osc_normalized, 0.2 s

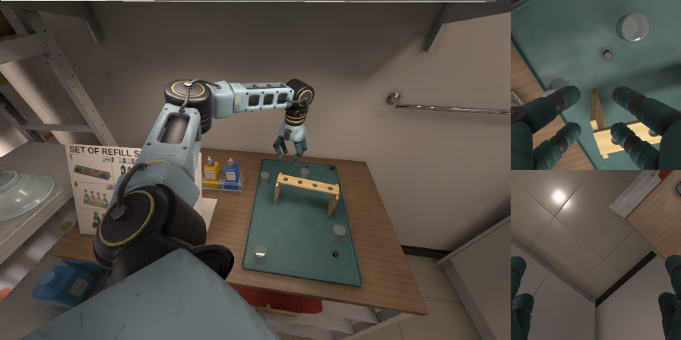R 537 -189 354, 0 0 -100, 0 100 0, 112, tips 19 -66 131, 19 66 131, -19 66 131, -19 -66 131. L 515 448 164, -1 0 -100, 36 -93 0, 26, tips 18 21 131, 19 -21 131, -19 -21 131, -19 22 131. Base. Head 55 43. Camera 102 69 605, 42 60 -68, 82 -58 0

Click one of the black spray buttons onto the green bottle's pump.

[0.000, 0.000, 0.000, 0.000, 0.000, 0.000, -1.00, 0.000, 0.000, 0.000, 0.000, 0.000, 0.000, 0.000, 0.000, 0.000, 0.000, 0.000, 0.000, 0.047, -0.060, -0.160, 0.001, 0.001, 0.040, 0.54, 0.000, 0.000, 0.000, 0.000, 0.000, 0.000, 0.000, 0.000, 0.000, 0.000, 0.000, 0.000, 0.000, 0.000, 0.000, 0.000, 0.000]
